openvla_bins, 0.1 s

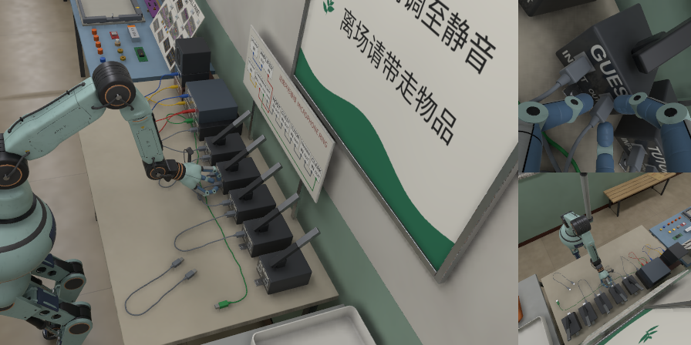R -157 35 1848, 72 23 66, 62 24 -75, 26, tips 0 -22 146, 16 10 145, -19 12 146. Base. Camera 1358, 13 -72 -69

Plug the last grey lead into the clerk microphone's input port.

122 128 120 128 128 128 56 128 128 129 128 128 128 128 128 128 128 128 128
